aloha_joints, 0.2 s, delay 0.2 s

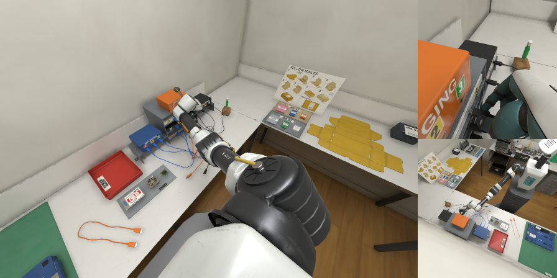R joints 43 23 44 -18 -56 97, 626 -568 186, 52 -2 -85, -2 -100 1, 0, tips 16 37 124, 16 57 125, 7 46 62, -10 43 56, -22 42 50. Torso joints 448. Base. Head -50 48. Camera 42 -65 748, 43 -51 -75, -77 -64 0
[0.756, 0.410, 0.772, -0.323, -0.976, 1.685, 0.00, 0.016, 0.037, 0.124, 0.016, 0.057, 0.125, 0.007, 0.046, 0.062, -0.010, 0.043, 0.056, -0.022, 0.042, 0.050, 0.448, 0.000, 0.000, 0.000, -0.871, 0.838]

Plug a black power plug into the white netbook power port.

[0.796, 0.375, 0.689, -0.437, -0.982, 1.845, 0.00, 0.023, 0.078, 0.099, 0.025, 0.017, 0.098, 0.007, 0.046, 0.062, -0.010, 0.043, 0.056, -0.021, 0.042, 0.051, 0.447, 0.000, 0.000, 0.000, -0.868, 0.839]
